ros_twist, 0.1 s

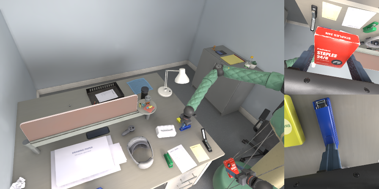R 766 -218 56, 1 0 -100, -49 87 -1, 0. L 550 261 267, 37 -77 -53, 90 43 0, 70. Base. Camera 1188 807 1345, -1 -74 -68, -100 -5 7

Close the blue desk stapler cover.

right_twist: {linear: {x: -0.005, y: -0.003, z: 0.039}, angular: {x: 0.00, y: 0.00, z: 0.00}}
right_gripper: {position: 0.000}
left_twist: {linear: {x: 0.000, y: 0.000, z: 0.000}, angular: {x: 0.00, y: 0.00, z: 0.00}}
left_gripper: {position: 0.065}
cmd_vel: {linear: {x: 0.000, y: 0.000}, angular: {z: 0.00}}
